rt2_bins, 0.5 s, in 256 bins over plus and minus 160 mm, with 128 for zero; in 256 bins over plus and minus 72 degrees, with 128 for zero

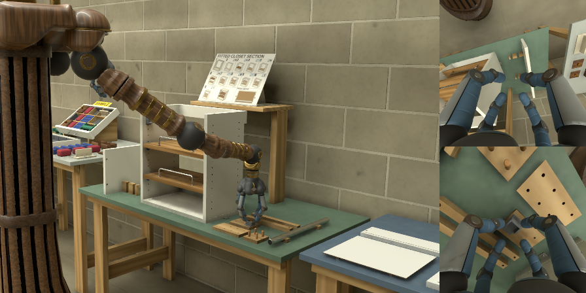R 809 -211 53, 0 0 -100, -25 97 0, 55, tips 0 -37 179, 38 0 179, 0 37 179, -37 0 179. L 423 552 559, 20 0 -98, -69 71 -14, 50, tips 0 35 178, 35 0 179, 0 -35 178, -35 0 178. Base. Camera -458 -1981 726, 52 84 -16, 85 -52 2

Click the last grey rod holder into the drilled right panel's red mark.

0 128 128 114 128 128 128 183 128 128 128 128 128 128 128 128 128 128 128 128 128 128 128 128 128 128 189 128 128 128 128 128 128 128 128 128 128 128 128 128 128 128
